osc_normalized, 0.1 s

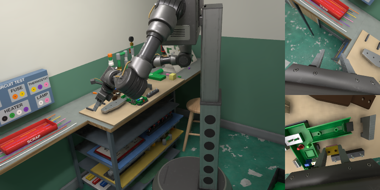R 375 -239 63, 0 0 -100, -40 -92 0, 35. L 480 289 186, 57 0 -82, 0 -100 0, 50. Base. Camera -134 1411 797, 27 -87 -41, -96 -26 -8

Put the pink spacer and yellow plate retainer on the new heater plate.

[0.098, 0.092, 0.013, 0.000, 0.000, 0.000, 1.00, 0.000, 0.000, 0.000, 0.000, 0.000, 0.000, 0.09, 0.000, 0.000, 0.000]
